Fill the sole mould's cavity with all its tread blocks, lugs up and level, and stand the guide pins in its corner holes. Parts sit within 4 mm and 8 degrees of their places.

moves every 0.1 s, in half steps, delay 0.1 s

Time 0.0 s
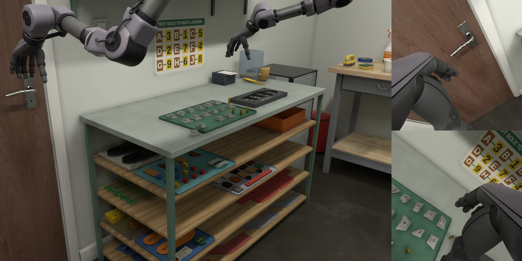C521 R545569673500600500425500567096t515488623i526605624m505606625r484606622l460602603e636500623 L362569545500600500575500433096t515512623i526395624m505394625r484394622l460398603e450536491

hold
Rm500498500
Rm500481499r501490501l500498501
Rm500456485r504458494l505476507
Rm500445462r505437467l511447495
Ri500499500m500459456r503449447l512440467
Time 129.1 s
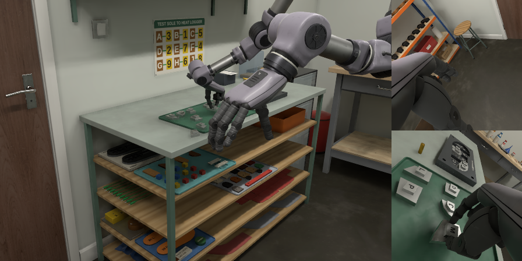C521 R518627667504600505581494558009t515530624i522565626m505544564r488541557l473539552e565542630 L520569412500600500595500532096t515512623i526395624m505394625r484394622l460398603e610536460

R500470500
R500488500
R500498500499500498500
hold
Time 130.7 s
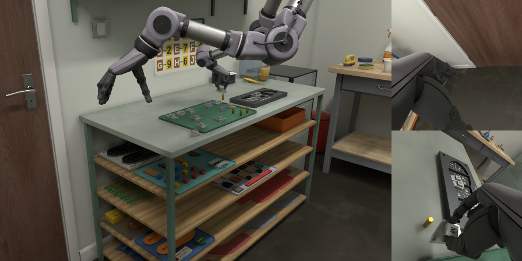C521 R533620727505600503596494526010t515530624i522565626m505545563r488542556l472539551e570542679 L446569488500600500600500497096t515512623i526395624m505394625r484394622l460398603e548536502

B523466450
B517475463
B510485477
hold
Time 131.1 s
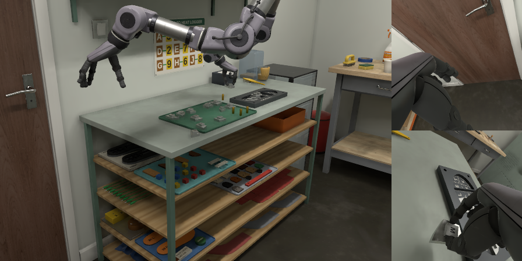C521 R546620751506600502599494512010t515530624i522565626m505545563r488542556l472539551e575542698 L423569528500600500598500482096t515512623i526395624m505394625r484394622l460398603e526536526

hold
hold
hold
hold
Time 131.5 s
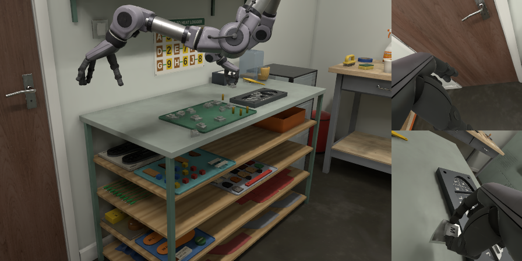C521 R548620753506600502599494510010t515530624i522565626m505545563r488542556l472539551e576542699 L422569531500600500598500480096t515512623i526395624m505394625r484394622l460398603e525536528

hold
R499500498500486500500
R496498498500472500500
R493500495500456500500
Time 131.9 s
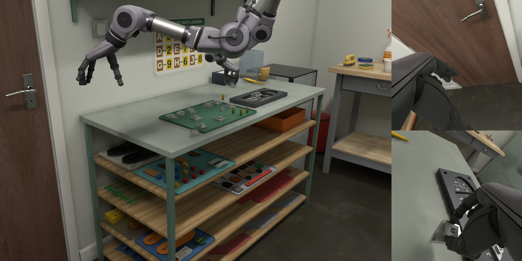C521 R548620753506600502599494513010t515530624i522565626m505545563r488542556l472539551e577543699 L422569531500600500598500480096t515512623i526395624m505394625r484394622l460398603e525536528

R486500493500446500500
R478500487500436500500
R467498483501430502500
R459496480501426502500
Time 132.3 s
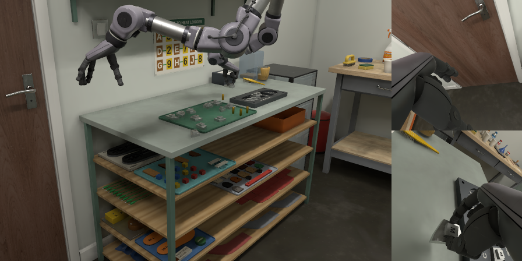C521 R545620752505600504588494548010t515530624i522565626m505545563r488542556l472539551e584546694 L422569531500600500598500480096t515512623i526395624m505394625r484394622l460398603e525536528

R450496475501426502500
R441496471500426500500
R434496469498426501500
R429496466500426503500
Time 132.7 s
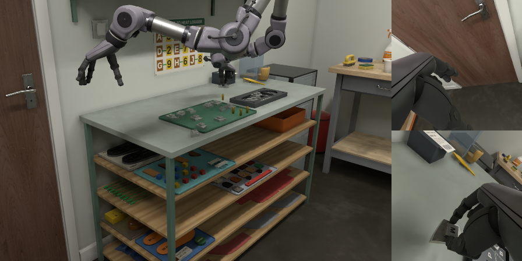C521 R535619747502600506553494585010t515530624i522565626m505545563r488542556l472539551e590549686 L422569531500600500598500480096t515512623i526395624m505394625r484394622l460398603e525536528

R426496463500428503500
R427496460500428503500
R425496461500426503500
R429496460500426503500
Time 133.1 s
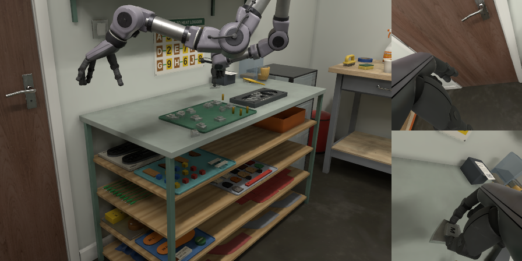C521 R520618740499600505504495600010t515530624i522565626m505545563r488542556l472539551e592550680 L422569531500600500598500480096t515512623i526395624m505394625r484394622l460398603e525536528

R435496461498426501500
R445498463498428501500
R453498466498426501500
R468498469498426501500
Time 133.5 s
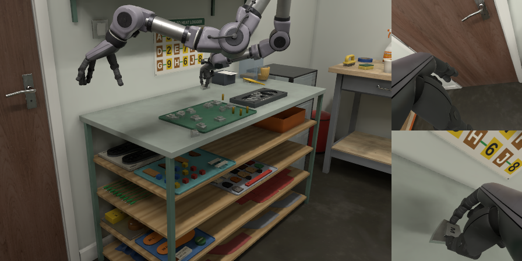C521 R507618732497600504453495588010t515530624i522565626m505545563r488542556l472539551e593550678 L422569531500600500598500480096t515512623i526395624m505394625r484394622l460398603e525536528

R482496473498426504500
R509498479497428503500t501505499r500501500l500501499
R531500487498428501500t500502500i500498499
R560500496497426500500t499493502i500506502m500499512r500498510l501498508
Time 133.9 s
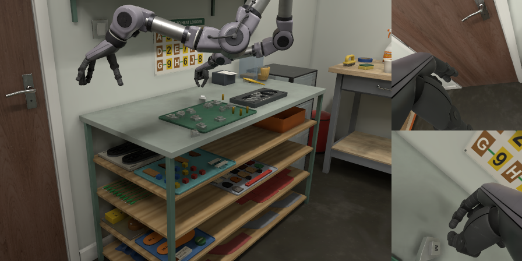C521 R503617726495600502416495554000t516537622i521556623m505545563r488542556l472540551e599549682 L422569531500600500598500480096t515512623i526395624m505394625r484394622l460398603e525536528

R582500504497430500500t499496503i500503503l501497509
R603498510497434500500t499499502
R611498513496444501500t500503501i500497501
R580498511496464501500t500506500i499494500
